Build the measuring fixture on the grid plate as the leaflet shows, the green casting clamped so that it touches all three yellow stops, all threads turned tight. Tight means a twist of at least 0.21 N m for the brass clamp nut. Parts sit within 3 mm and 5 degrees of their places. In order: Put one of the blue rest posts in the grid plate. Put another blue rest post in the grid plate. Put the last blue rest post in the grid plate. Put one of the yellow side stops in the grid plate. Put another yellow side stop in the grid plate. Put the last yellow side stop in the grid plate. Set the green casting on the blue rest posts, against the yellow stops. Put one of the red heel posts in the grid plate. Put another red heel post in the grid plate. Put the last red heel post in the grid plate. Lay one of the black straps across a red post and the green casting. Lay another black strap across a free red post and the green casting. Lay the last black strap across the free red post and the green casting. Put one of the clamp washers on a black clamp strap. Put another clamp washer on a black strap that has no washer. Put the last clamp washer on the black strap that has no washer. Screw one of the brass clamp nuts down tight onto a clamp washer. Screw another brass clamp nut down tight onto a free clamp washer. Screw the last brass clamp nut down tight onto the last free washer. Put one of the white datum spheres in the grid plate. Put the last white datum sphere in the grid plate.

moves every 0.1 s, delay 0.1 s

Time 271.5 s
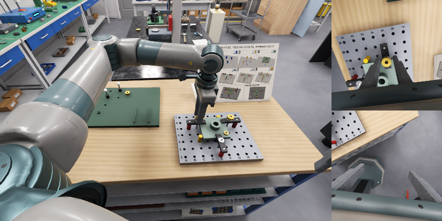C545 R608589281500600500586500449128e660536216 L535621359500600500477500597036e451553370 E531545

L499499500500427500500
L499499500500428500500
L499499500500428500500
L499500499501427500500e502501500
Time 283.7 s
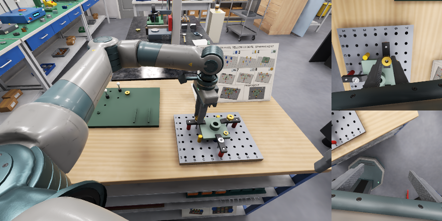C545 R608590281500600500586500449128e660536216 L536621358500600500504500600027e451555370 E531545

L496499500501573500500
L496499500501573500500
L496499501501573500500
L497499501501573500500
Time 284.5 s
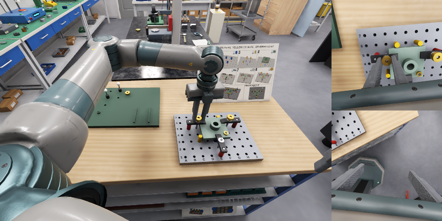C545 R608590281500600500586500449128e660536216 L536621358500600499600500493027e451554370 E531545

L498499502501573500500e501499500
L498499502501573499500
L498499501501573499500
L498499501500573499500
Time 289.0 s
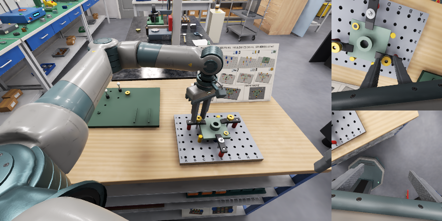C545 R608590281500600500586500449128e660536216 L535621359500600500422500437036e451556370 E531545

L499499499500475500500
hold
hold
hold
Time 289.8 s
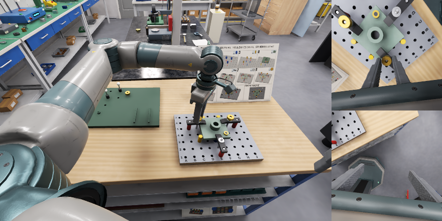C545 R608590281500600500586500449128e660536216 L535621359500600500445500416027e451556370 E531545

hold
L499500499500506500500
L499500499500526500500
L499500499500548500500
L499500499500563500500e502498500
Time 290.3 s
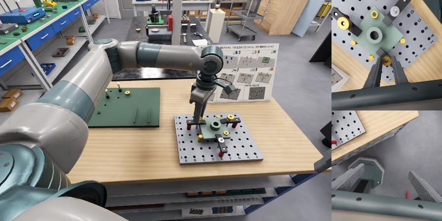C545 R608590281500600500586500449128e660536216 L535621359500600500434500425026e451556370 E531545

L499500499500569500500
L499500499500572500500
L498500499500573500500
L498500499500573500500
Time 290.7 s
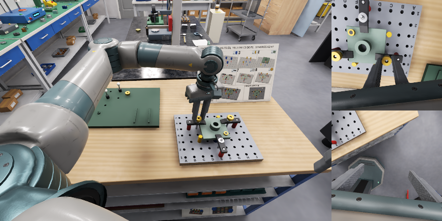C545 R608590281500600500586500449128e660536216 L536622359500600500400500490026e451556370 E531545

L498500499500573500500e501499500
L498500499500573500500
L497500499500573500500
L497500499500573500500
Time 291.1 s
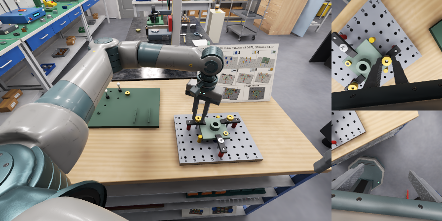C545 R608590281500600500586500449128e660536216 L536622359500600500424500565026e451556370 E531545

L497500499500573500500
L497500499500573500500e501499500
L496500499500573500500
L496500500500573500500
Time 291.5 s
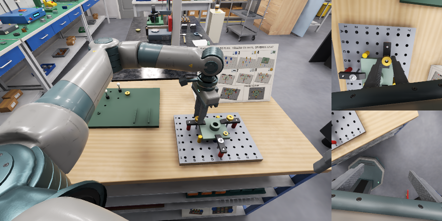C545 R608590281500600500586500449128e660536216 L536622359500600500494500600026e451555370 E531545

L496500500500573500500
L496500500500573500500
L496500501500573500500e501498500
L497500501500573500500e502497500
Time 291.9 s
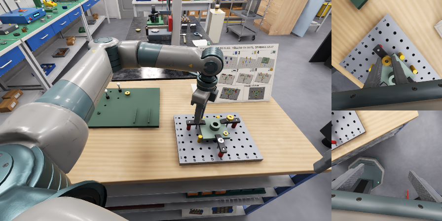C545 R608590281500600500586500449128e660536216 L536622358500600500568500574026e451555371 E531545

L497500501500573500500
L497500501501572500500
L497500502501572500500
L497500502501573500500
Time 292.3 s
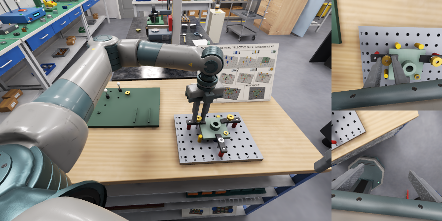C545 R608589281500600500586500449128e660536216 L536622358500600500600500503026e451554371 E531545

L498500502501573500500
L498500502501573500500e502497500
L498500501501573500500
L499500501501573500500
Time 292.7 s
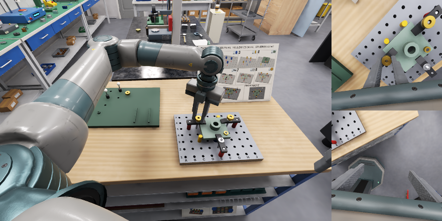C545 R608589281500600500586500449128e660536216 L536622358500600500572500430026e451553371 E531545

L499500501500566500500
L499500501500546500500
hold
hold
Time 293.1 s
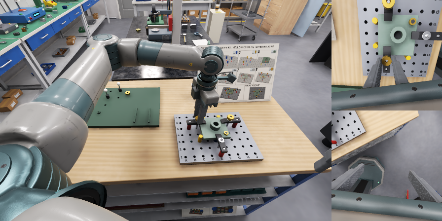C545 R608589281500600500586500449128e660536216 L536622359500600500514500401026e452553371 E531545

hold
hold
hold
L499500500500500499500
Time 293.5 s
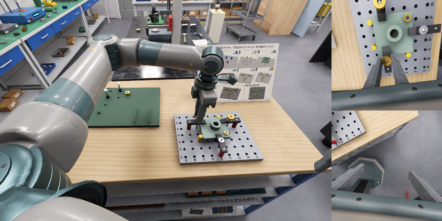C545 R608589281500600500586500449128e660536216 L535622359500600500509500400026e452553371 E531545

L499500500500500499510
L499500500500500500509
hold
hold
L499499499500493500500
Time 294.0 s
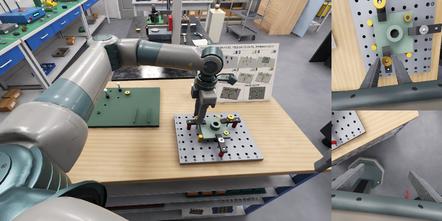C545 R608589281500600500586500449128e660536216 L535622359500600500509500400035e451553370 E531545

L499499499500472499500
L499499500500451499500
L499499500500435500500e502499500
L499499500500429500500
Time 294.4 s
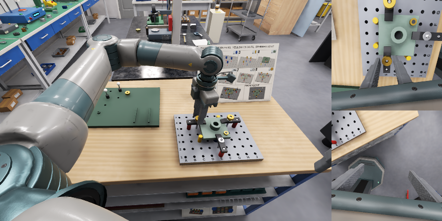C545 R608589281500600500586500449128e660536216 L535622359500600500540500408035e451554370 E531545

L500499499500426500500
L499499499500425500500
L499499499500425500500
L499499499500425500500
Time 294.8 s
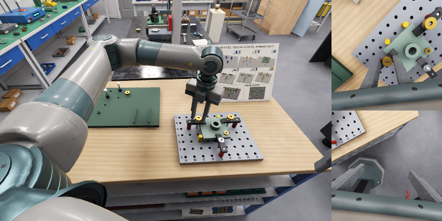C545 R608589281500600500586500449128e660536216 L535622359500600500594500466035e451554370 E531545

L499499499500425500500
L499499499500424500500e502499500
L499499499500424500500
L499499499500425500500
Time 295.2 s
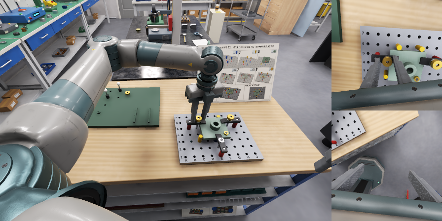C545 R608589281500600500586500449128e660536216 L535622359500600500589500546035e451554370 E531545

L499499499500425500500
L499499500500425500500
L499500500501425500500
L499500500501425500500
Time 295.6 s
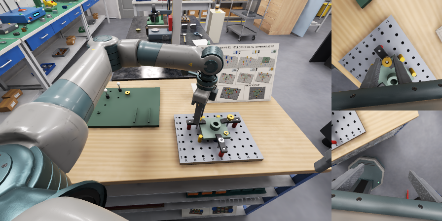C545 R608589281500600500586500449128e660536216 L535622359500600500526500597035e451554370 E531545

L499499499501425499500e500501500
L499499499500424499500
L499499499500424499500
L499499499500424500500
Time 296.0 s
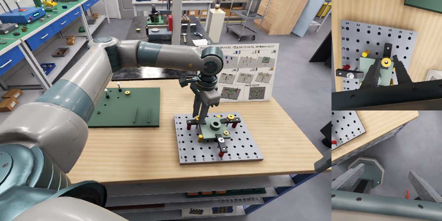C545 R608589281500600500586500449128e660536216 L535622359500600500446500584035e451555370 E531545

L499499499500425500500e502501500
L500499499500432500500
L499499500500452500500
hold
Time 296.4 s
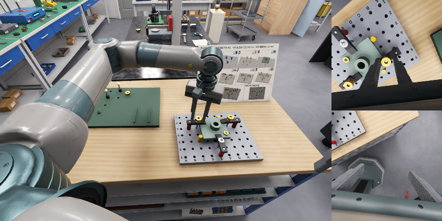C545 R608590281500600500586500449128e660536216 L535622359500600500402500521035e451556370 E531545

L499499500
hold
hold
hold
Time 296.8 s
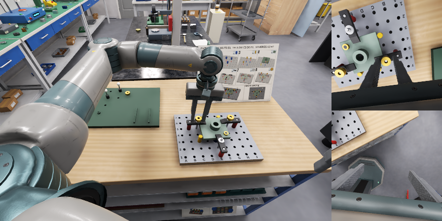C545 R608590281500600500586500449128e660536216 L535622359500600500400500506035e451556370 E531545

L499499499500500500464
hold
hold
hold
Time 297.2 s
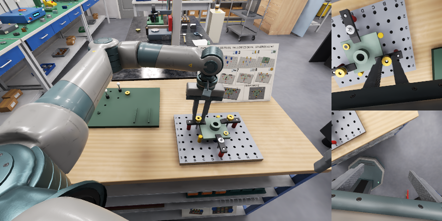C545 R608590281500600500586500449128e660536216 L536622359500600500400500506027e451556370 E531545

L498499499500507500500
L498499499500527500500
L498499499500548500500
L498499499500563500500
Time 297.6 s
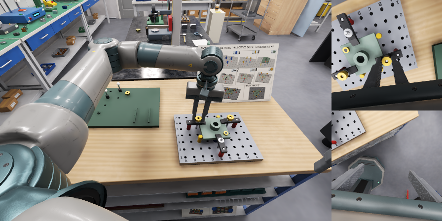C545 R608590281500600500586500449128e660536216 L536622359500600500404500528027e451556370 E531545

L498499499500570500500e502498500
L497500499500572500500
L497500499500573500500
L497500499500573500500
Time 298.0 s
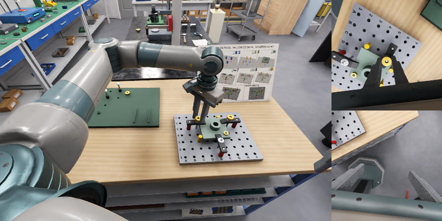C545 R608590281500600500586500449128e660536216 L536622359500600500450500587027e451555370 E531545

L497500500500574500500
L497500500500574500500e501498500
L497500500500574500500
L497500500500574500500
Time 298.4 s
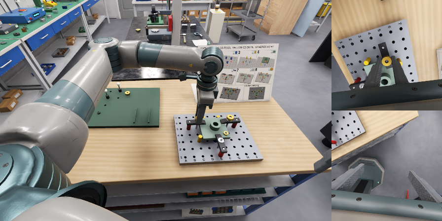C545 R608590281500600500586500449128e660536216 L536622359500600500528500596027e451555370 E531545

L497500500500574500500
L497500501500574500500
L497500501501574500500
L497500501501574500500e501498500
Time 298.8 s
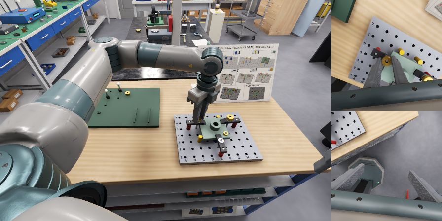C545 R608590281500600500586500449128e660536216 L536622358500600500589500546027e451555371 E531545

L497500501501567500500
L497500501501547500500
hold
hold
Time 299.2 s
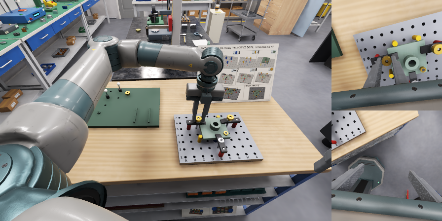C545 R608590281500600500586500449128e660536216 L536622358500600500600500491027e451554371 E531545

L498499501500505500500
hold
hold
hold
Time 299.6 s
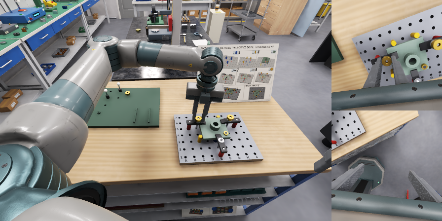C545 R608590281500600500586500449128e660536216 L536622358500600500599500487026e451554370 E531545

L498499501500510500500
L498499501501520500500
L498499500501528500500
L498499500501531500500
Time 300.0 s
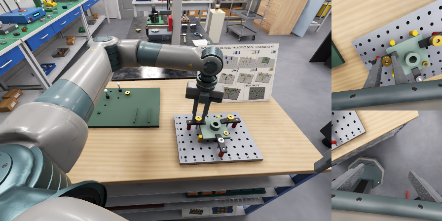C545 R608590281500600500586500449128e660536216 L536622359500600500596500472026e451554370 E531545

L498499500500532500500
L498499500500533500500
L497499500500533500500
L497499499500532500500
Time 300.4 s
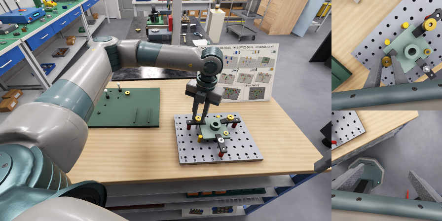C545 R608590281500600500586500449128e660536216 L536622359500600500581500441026e451554370 E531545

L497499499500523501500
L497499500500514501500
hold
hold
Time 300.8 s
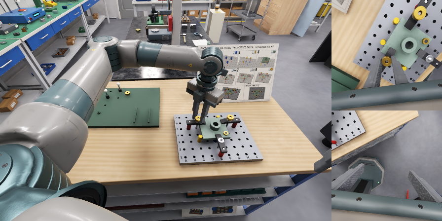C545 R608590281500600500586500449128e660536216 L536622359500600500569500427026e451554370 E531545

hold
hold
L499499500500500500500
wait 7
L499499500500500500515
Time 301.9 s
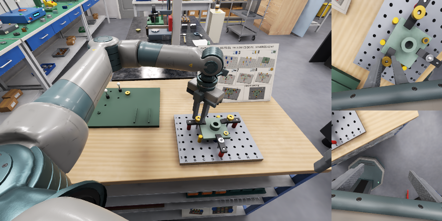C545 R608590281500600500586500449128e660536216 L536622359500600500568500427026e452554370 E531545

hold
L499499499
L499495499500501500500
L498488499501502500500
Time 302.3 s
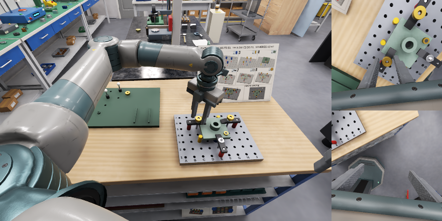C545 R608590281500600500586500449128e660536216 L536622359500600500568500427041e452554370 E531545

L493482503501500500500
L484479509500496500500
L475481516500490500500
L468486521500484500500
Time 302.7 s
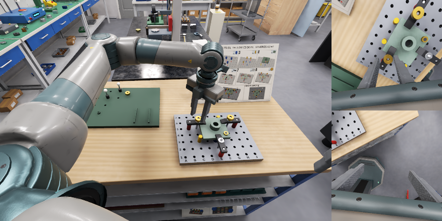C545 R608590281500600500586500449128e660536216 L533617360500600500569500428041e447551370 E531545

L463491523500480500500
L462495525500477500500
L461497525500475500500
L461498526500474500500
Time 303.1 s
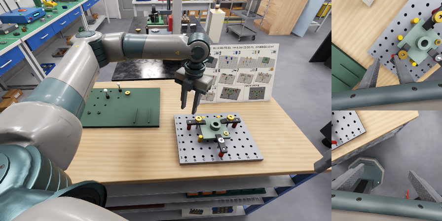C545 R608590281500600500586500449128e660536216 L522614368500600500583500445041e436551369 E531545

L461499526500474500500
L461499526500475500500
L461500526500475500500e469499492
L461499525500475500500e468496491
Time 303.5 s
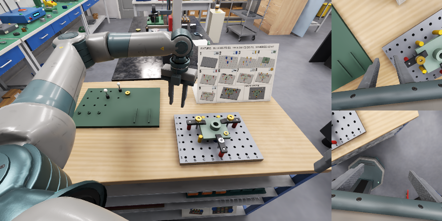C545 R608590281500600500586500449128e660536216 L510614376500600500596500470041e424551367 E531545

L461499525500474500500e470498491
L462499525500474500500e473500491
L462499526500474500500
L461499526501475500500
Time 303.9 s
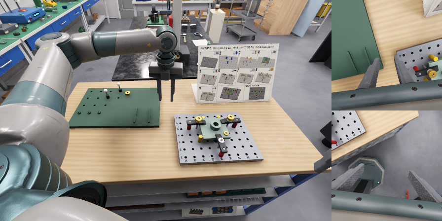C545 R608590281500600500586500449128e660536216 L498614385500600499600500498041e414550364 E531545

L461499526501475500500
L461499525501475501500
L462500525500474501500
L462500525500474500500
